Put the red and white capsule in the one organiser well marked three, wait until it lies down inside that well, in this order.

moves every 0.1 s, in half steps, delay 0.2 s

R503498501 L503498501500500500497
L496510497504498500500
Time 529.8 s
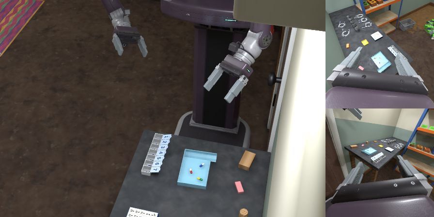C545 R465791619531515406414463465094e431715674 L538769536438552441443521579094e583679604

L488528493513496500494
L478552486521494498500
L468572480530490497494
L465584479533486495500
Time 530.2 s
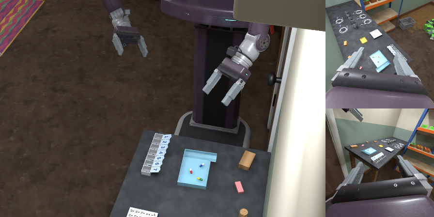C545 R465791619531515406414463466094e431715674 L536773534440556444441516579085e581680602

L469586482530482494495
L474582484527478491500
L477578485522474489494
L479574484517472489500
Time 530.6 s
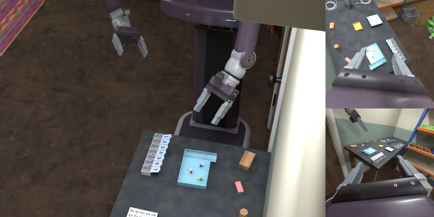C545 R465791619531515406414463466094e431715674 L528792530447571452433500574074e573690592

L481572485513472491494
L486562485510472493500
L489548487505474493500
L491540491502478495500
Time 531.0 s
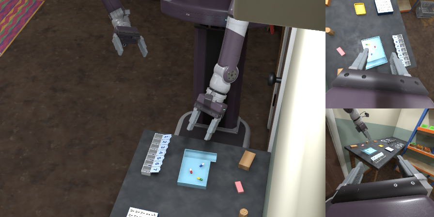C545 R465791619531515406414463466094e431715674 L524806526460579454421497562062e564702587

L492538493500478496494
L495532494498476496500
L497526495496476497500
L498528492493474499494
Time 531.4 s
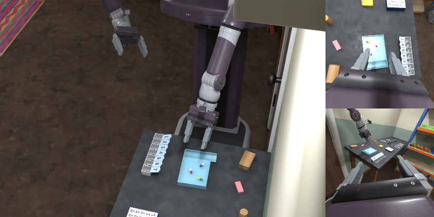C545 R465791619531515406414463465094e431715674 L521818524473582450411499545056e562719594

L495532489489468501500
L495528489486466503496
L494520492482470504500
L494512496482476504500
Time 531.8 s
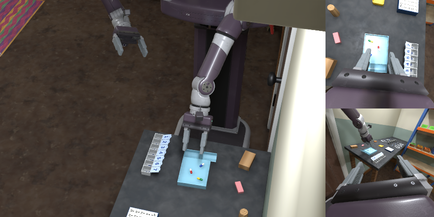C545 R465791619531515406414463465094e431715674 L519825522486580442403501525046e561735600

L497506499487482504500
L500502500491488504500
hold
L501498502498498501497
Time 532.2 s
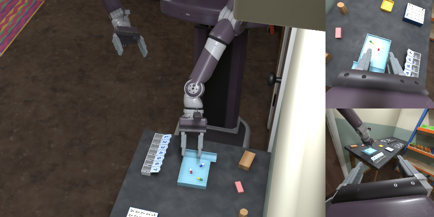C545 R465791619531515406414463465094e431715674 L518828521494574433400500509046e556741601

L503498501500500500497
L503498501
hold
hold
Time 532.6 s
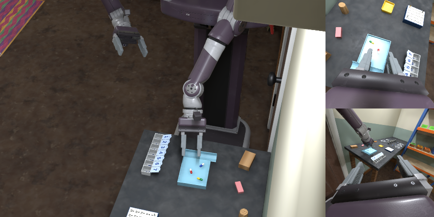C545 R465791619531515406414463465094e431715674 L518828521495573432400500508043e556742602

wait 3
L504496503
hold
hold
L503498501
hold
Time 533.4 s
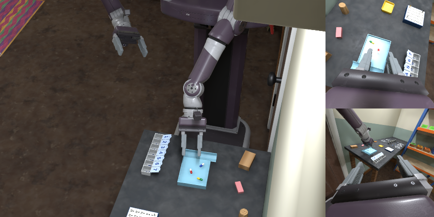C545 R465791619531515406414463465094e431715674 L518828521495573432400500508043e556742602

L502504495498500501488e496500491
L500516478
L499528467500502500479
L499536465
L500536473500502500500
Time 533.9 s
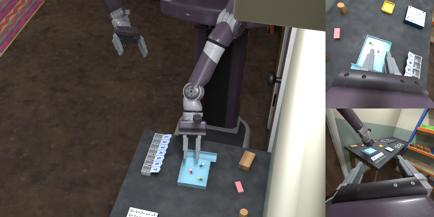C545 R465791619531515406414463466094e431715674 L518830518495573432400500508022e555743600

L502532486
L500524496
L500514500e490498485
L500504500e488486486
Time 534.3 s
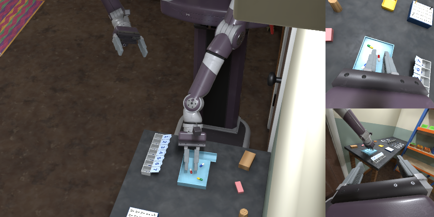C545 R465791619531515406414463465094e431715674 L518838513494573432400500509022e554751595

Le496494493
L503498501
hold
L503498501500502500485
hold
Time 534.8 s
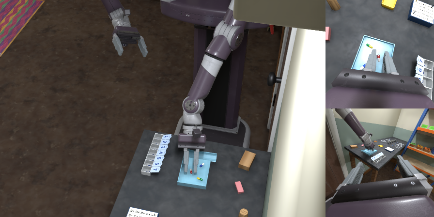C545 R465791619531515406414463465094e432715674 L518840512494573432400500509022e552751593

hold
hold
hold
hold
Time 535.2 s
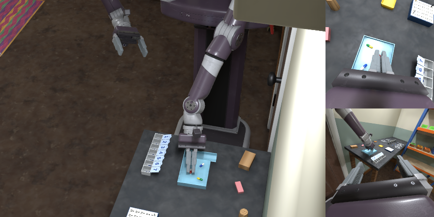C545 R465791619531515406414463465094e432715674 L518840512494573432400500510007e553751593

L502488504
L498476505498502501500e497472499
L491466509498512501500
L485460514500524500500
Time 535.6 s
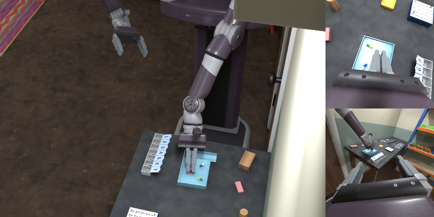C545 R465791619531515406414463465094e432715674 L517838513493573432401500510007e553750593

L477460520502532499500
L469464528502536499500
L461472535500536500500
L458476536500536500500
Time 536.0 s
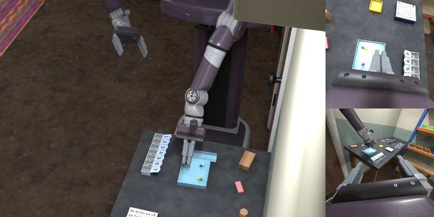C545 R465791619531515406414463465094e431715674 L513830516481573434404500528007e554742594

L457482539500538500500
L458488541500538500500
L456494542502538499500
L454496543502538499500
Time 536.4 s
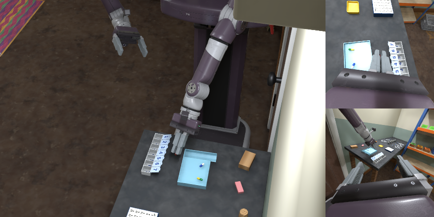C545 R465791619531515406414463465094e431715674 L503826524464573441415501553007e557738599

L456500542501538502500
L456502542501538502500
L458508541500538500500
L459512540500536500500e487510491
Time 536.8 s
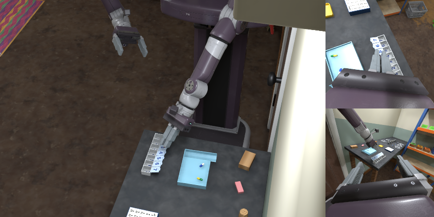C545 R465791619531515406414463465094e431715674 L493826533450573454433500574007e557740601

L463514534501528502500e484508490
L471518527501520502500
L485518519
L494514510
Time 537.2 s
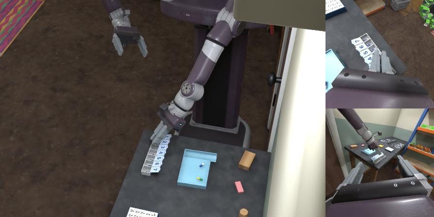C545 R465791619531515406414463465094e431715674 L485829540441573467451500587007e555742600

L498508505
hold
hold
L505510502
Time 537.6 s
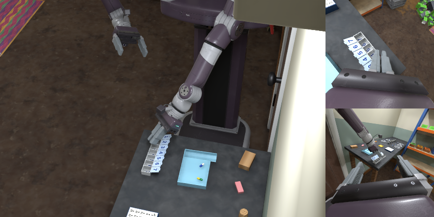C545 R465791619531515406414463465094e432715674 L483832542440573468453500589007e553745600

L505522502
Re498500501 L505524502e495514494
L504518503
L503510501
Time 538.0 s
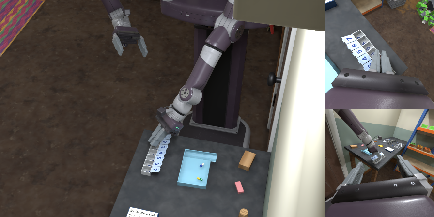C545 R465791619531515406414463465094e431715674 L483835542440573469454500589007e553748600

L503504501500500500512
hold
hold
hold
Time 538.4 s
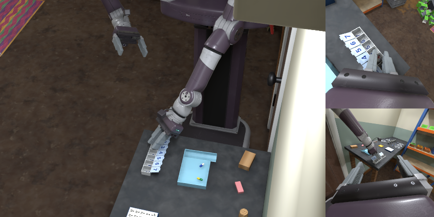C545 R465791619531515406414463465094e431715674 L483838542440573469454500589019e553749599

hold
hold
hold
L504482503e496478497
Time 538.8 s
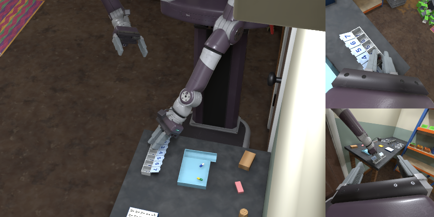C545 R465791619531515406414463465094e431715674 L483838542440573469454500589019e553750599

L506462504500500500521
L515440508
L525430515500500500540
L534424519500500500523
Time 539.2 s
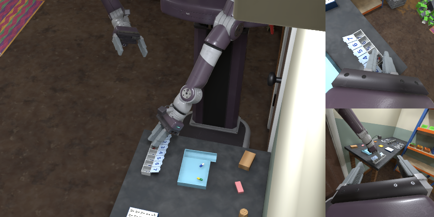C545 R465791619531515406414463465094e431715674 L484833542440573468453500589036e553745599

L542432522500502500515
L539446521
L532464515
L520480508
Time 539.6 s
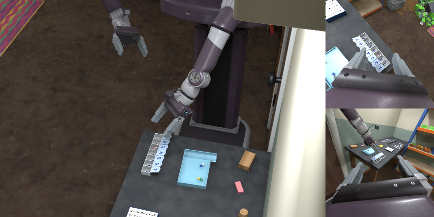C545 R465791619531515406414463465094e431715674 L491817546439573468454500589075e558730604

hold
hold
hold
hold
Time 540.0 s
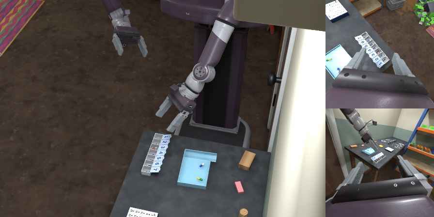C545 R465791619531515406414463465094e431715674 L494814548439573468454500589075e561725606

hold
hold
L501496502
hold
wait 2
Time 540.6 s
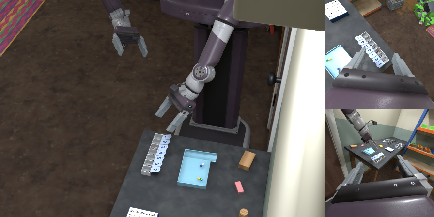C545 R465791619531515406414463465094e431715674 L494814548439573469454500589075e561724606

hold
hold
hold
hold
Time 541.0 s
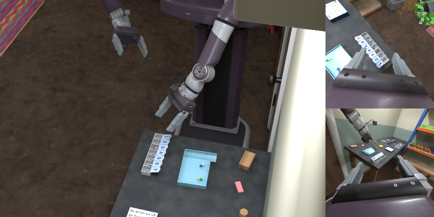C545 R465791619531515406414463465094e431715674 L494814548439573469454500589075e561724606

L503498501
hold
hold
hold
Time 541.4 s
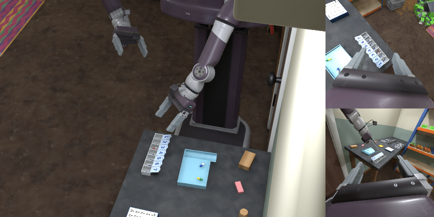C545 R465791619531515406414463465094e431715674 L494814548439573469454500589075e561724606

hold
hold
hold
hold
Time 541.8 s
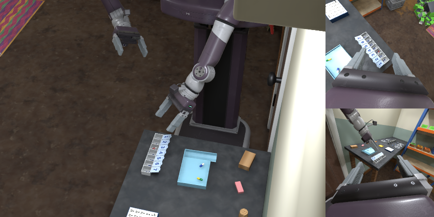C545 R465791619531515406414463465094e431715674 L494814548439573469454500589075e561724606

hold
hold
hold
hold
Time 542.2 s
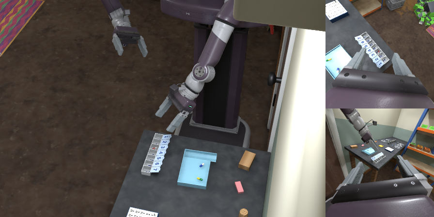C545 R465791619531515406414463465094e431715674 L494814548439573469454500589075e561724606

done
